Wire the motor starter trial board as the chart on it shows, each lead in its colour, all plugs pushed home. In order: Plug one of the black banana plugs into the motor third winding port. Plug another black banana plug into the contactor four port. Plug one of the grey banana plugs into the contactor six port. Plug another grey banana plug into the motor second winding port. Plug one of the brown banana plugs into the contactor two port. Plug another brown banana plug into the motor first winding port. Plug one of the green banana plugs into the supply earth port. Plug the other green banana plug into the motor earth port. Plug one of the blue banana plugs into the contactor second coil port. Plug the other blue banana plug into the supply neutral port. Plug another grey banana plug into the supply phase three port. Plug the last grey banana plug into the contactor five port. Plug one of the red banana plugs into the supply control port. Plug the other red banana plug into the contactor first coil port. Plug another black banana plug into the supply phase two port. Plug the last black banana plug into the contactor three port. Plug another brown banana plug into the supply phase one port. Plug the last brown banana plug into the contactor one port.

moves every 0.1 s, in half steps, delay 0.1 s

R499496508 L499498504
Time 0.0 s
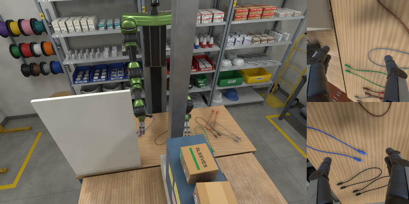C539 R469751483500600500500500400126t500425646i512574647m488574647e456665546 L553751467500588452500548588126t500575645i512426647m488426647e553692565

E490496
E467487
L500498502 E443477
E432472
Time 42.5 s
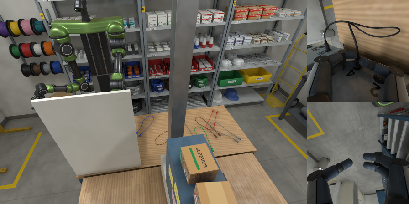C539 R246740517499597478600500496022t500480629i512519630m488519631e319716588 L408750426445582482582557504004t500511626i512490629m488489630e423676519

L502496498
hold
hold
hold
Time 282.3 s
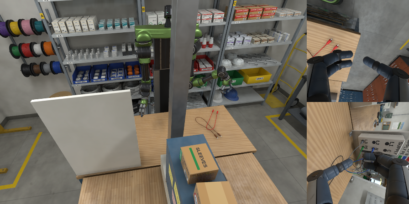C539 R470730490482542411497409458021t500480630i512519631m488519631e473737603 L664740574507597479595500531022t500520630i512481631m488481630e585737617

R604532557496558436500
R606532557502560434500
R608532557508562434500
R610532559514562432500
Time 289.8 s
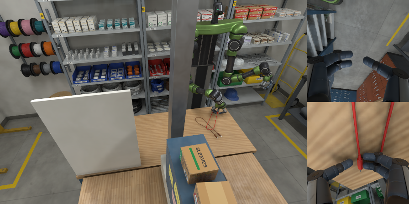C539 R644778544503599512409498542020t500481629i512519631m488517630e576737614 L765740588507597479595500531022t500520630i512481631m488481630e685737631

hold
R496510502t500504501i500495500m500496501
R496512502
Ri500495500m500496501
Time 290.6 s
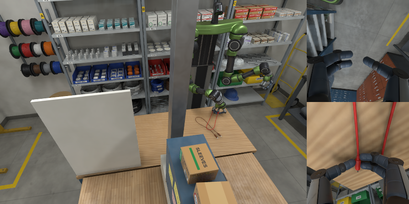C539 R644778543504599511409499542008t500487628i512512630m488512631e576737614 L765740588507597479595500531022t500520630i512481631m488481630e685737631

Rt500502499i500498499m500497498
Rt500508496i500494497m500492496
R494510504t500512493i500492495m500489494
Ri500492497
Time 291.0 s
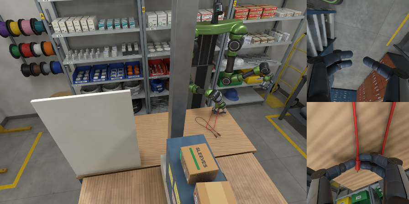C539 R644778543504599511409499542005t500488627i512510629m488510630e576737614 L765740588507597479595500531022t500520630i512481631m488481630e685737631

Rt500510495
R496506504
R496502504
R496490504
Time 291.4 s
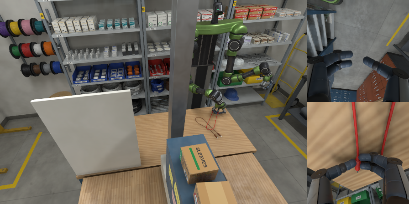C539 R644779543504599511409498542004t500488627i512510629m488510630e576737614 L765740588507597479595500531022t500520630i512481631m488481630e685737631

R496476504
R494456500498498502500
R490436498492494504500
R478428495480484511500
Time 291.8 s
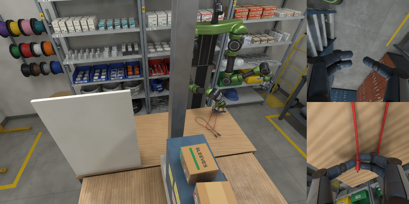C539 R643776544503599512409498542004t500489627i512510630m488510630e576737614 L765740588507597479595500531022t500520630i512481631m488481630e685737631

R464428489465472519500
R445434484451460529500
R435440480441450538500
R427444478439444544500
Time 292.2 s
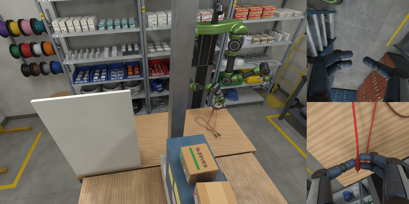C539 R638764541493600494405495529004t500489627i512510630m488510630e576737615 L765740588507597479595500531022t500520630i512481631m488481630e685737631

R423446476439442548500
R421448474442440552500
R419452472446440556500
R417452470450440560500
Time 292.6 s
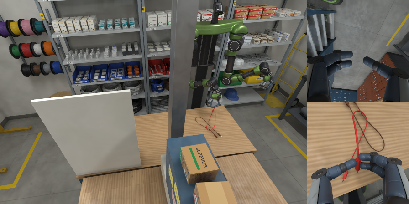C539 R625754536477586455403475502004t500489627i512510630m488510630e570737622 L765740588507597479595500531022t500520630i512481631m488481630e685737631

R415452471452440563500
R415452471458438565500
R415454471462440567500
R417456470468442569500
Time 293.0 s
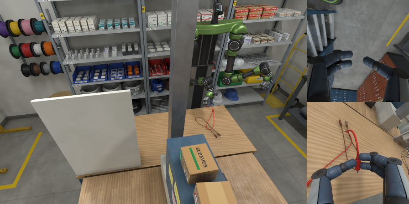C539 R609745529473557422425436480004t500489627i512510630m488510630e563735631 L765740588507597479595500531022t500520630i512481631m488481630e685737631

R419460470474444569500
R421462470480446567500
R421462470484448565500
R423464472488450564500
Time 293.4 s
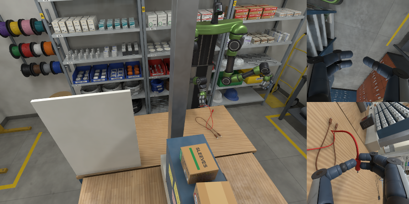C539 R596738524484535408464411472004t500489627i512510630m488510630e560733640 L765740588507597479595500531022t500520630i512481631m488481630e685737631

R425464472492452562500
R427466472498454562500
R427466472502456562500
R425466470504456562500
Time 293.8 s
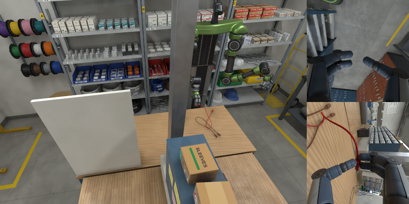C539 R583732519500528404506404472004t500489627i512510630m488510630e566733645 L765740588507597479595500531022t500520630i512481631m488481630e685737631

R423466468508456562500
R421466468512456564500
R421466468516456566500
R417464466522454565500
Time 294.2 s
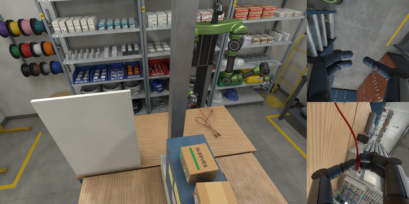C539 R571726513513535407547415474004t500489627i512510630m488510630e573735636 L765740588507597479595500531022t500520630i512481631m488481630e685737631

R415464465526454565500
R413464463532454565500
R411464461536454565500
R409466459542454565500
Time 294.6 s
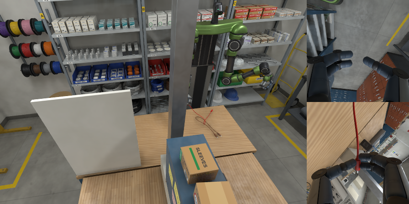C539 R559721508520552417577439480004t500489627i512510630m488510630e573737615 L765740588507597479595500531022t500520630i512481631m488481630e685737631

R405466457548454565500
R403468457556454562500
R401468455562454560500
R403472455566456556500
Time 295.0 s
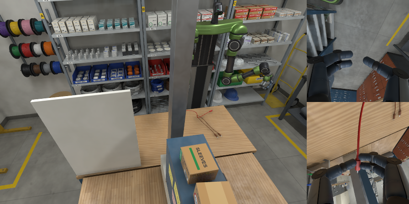C539 R543717501515578440597476493004t500489627i512510630m488510630e566732589 L765740588507597479595500531022t500520630i512481631m488481630e685737631

R405478455568458550500
R417482460561464542500
R435488470549472531500
R457492481531482519500
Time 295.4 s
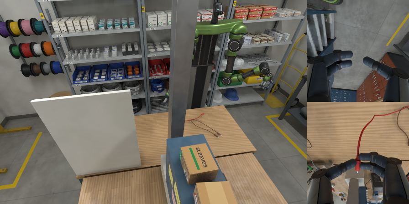C539 R526713494500597476599503514004t500489627i512510630m488510630e560721567 L765740588507597479595500531022t500520630i512481631m488481630e685737631

R480496493516490512500
Rt500506497i500495497m500493496
hold
R500498502
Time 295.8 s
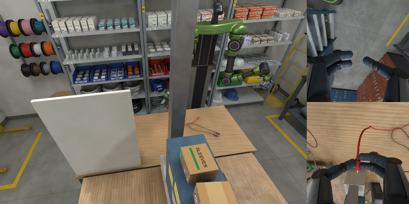C539 R521712492493599491597509523005t500488628i512510630m488510631e558717562 L765740588507597479595500531022t500520630i512481631m488481630e685737631

R500500502498500500500
hold
hold
hold
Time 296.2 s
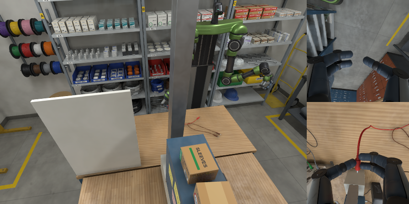C539 R521713491492599490597510523005t500488628i512510630m488510631e559718562 L765740588507597479595500531022t500520630i512481631m488481630e685737631

hold
B500495500
R500498502 B500486500
B500475500
B500465500
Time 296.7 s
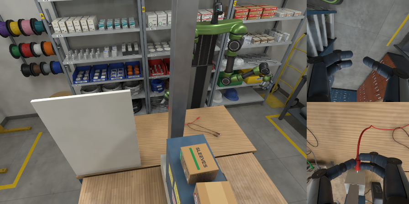C539 R520712491492599490597510523005t500488628i512510630m488510631e556718562 L764741588507597479595500531022t500520630i512481631m488481630e683737631

B500456500
B500449500
B500443500
B501439500
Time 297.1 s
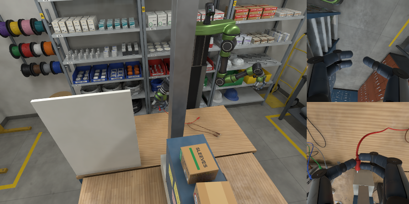C539 R500713489492599490597510523005t500488628i512510630m488510631e538718560 L744740585507597479595500531022t500520630i512481631m488481630e665737629

B501436500
B500435500
B500435500
B500438500
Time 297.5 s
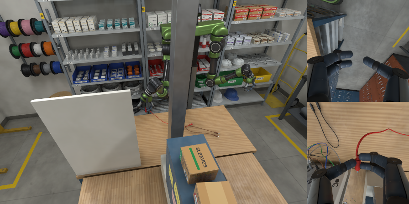C539 R474713484492599490597510523005t500488628i512510630m488510631e511718555 L718740581507597479595500531022t500520630i512481631m488481630e638737624

B500442500
B500447500
R506496504500500500500 B500453500
B500462501
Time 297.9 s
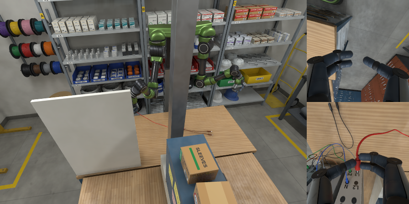C539 R448713481493599490597510523005t500488628i512510630m488510631e486718552 L691740577507597479595500531022t500520630i512481631m488481630e613737621

B500471501
B500481500
R506494502 B500491499
hold
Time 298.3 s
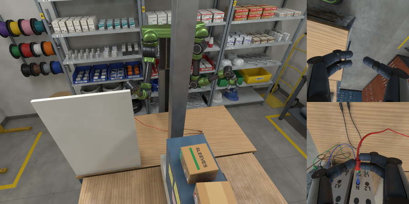C539 R435713479493599490597509523005t500488628i512510630m488510631e473718550 L678740576507597479595500531022t500520630i512481631m488481630e600737619

hold
hold
hold
hold
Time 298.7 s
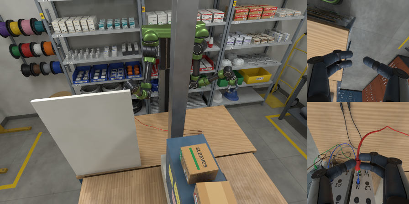C539 R435712479493599490597510523005t500488628i512510630m488510631e472718550 L679740576507597479595500531022t500520630i512481631m488481630e599737619

hold
hold
R504496486
R505494468
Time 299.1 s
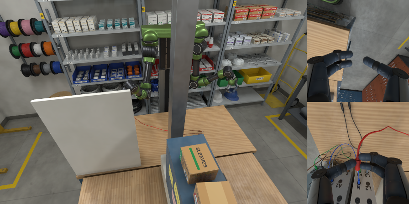C539 R434713479493599490597509523005t500488628i512510630m488510631e472718550 L678740576507597479595500531022t500520630i512481631m488481630e599737619

R508492436
R507490410
R509490392
R511490390t500508496i500494497m500492496
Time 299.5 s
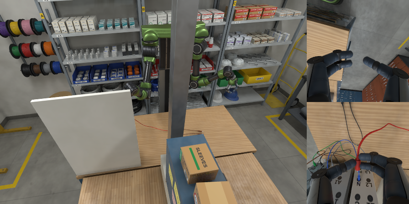C539 R435712470493599490597509523005t500488628i512510630m488510631e472713544 L678740576507597479595500531022t500520630i512481631m488481630e599737619

R511496402t500509495i500493496m500491495
R512500416t500510494i500492495m500490494
R512504430
R510506440
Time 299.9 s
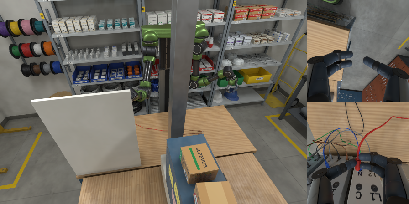C539 R437711452493599491597509523004t500489628i512510630m488510631e473703534 L678740575507597479595500531022t500520630i512481631m488481630e599737619

R509506454m500490495
R505504466498498500500
R503502482t500508495i500493496m500491495
Rt500506497i500495497m500493496
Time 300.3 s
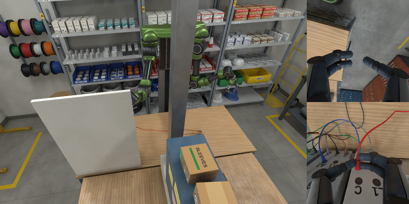C539 R438712444493599490597509523004t500489627i512510630m488510631e473697529 L678740576507597479595500531022t500520630i512481631m488481630e599737619

hold
hold
hold
hold
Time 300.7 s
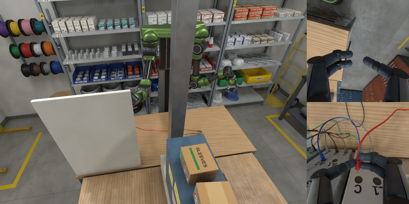C539 R439713442493599490597509524005t500488628i512510630m488510631e473696529 L678740576507597479595500531022t500520630i512481631m488481630e599737619

hold
R502498502
hold
hold
R504494490506500500500
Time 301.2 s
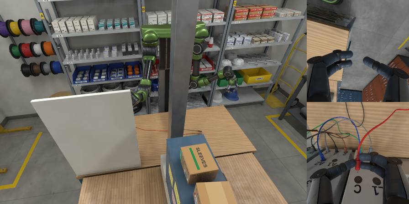C539 R439713442493599490597509524005t500488628i512510630m488510631e474696529 L678740576507597479595500531022t500520630i512481631m488481630e599737619

R507492480510498502500
R509492472510498502500
R509496474
R505498476
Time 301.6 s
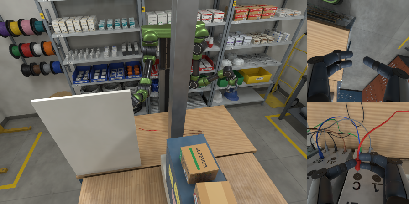C539 R440712438492600495596509525005t500488628i512510630m488510631e474691525 L678740576507597479595500531022t500520630i512481631m488481630e599737619

R503498480
R502496484
R504498486
hold
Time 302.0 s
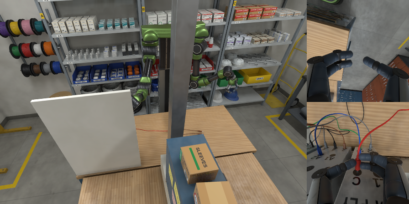C539 R440712435492600495596509525005t500488628i512510630m488511631e474687523 L678740576507597479595500531022t500520630i512481631m488481630e599737619

Rt500507496i500494497m500492496
Rt500508495i500493496m500491495
Rt500509495i500492496m500490495
Rt500510494m500490494
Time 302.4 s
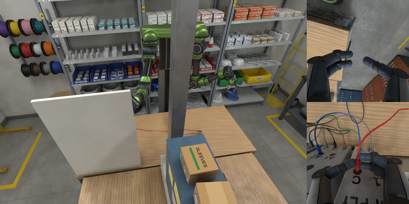C539 R440712434492600495596509525005t500489628i512510630m488510631e474685522 L678740576507597479595500531022t500520630i512481631m488481630e599737619

hold
R502498496t500511494i500491495m500489494
R502496492
R504496488
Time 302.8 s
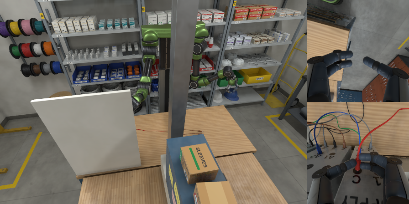C539 R441712433492600495596509525004t500489627i512510630m488510631e474685522 L678740576507597479595500531022t500520630i512481631m488481630e599737619

R504496484
R505498480
R505498478
R505498478
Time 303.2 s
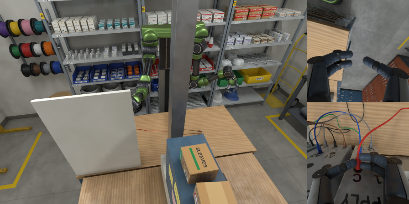C539 R440712432492600495596509525004t500490627i512510630m488511631e474683521 L678740576507597478595500531022t500520630i512481631m488481630e599737619

hold
R504496490
R504498498
R502498500
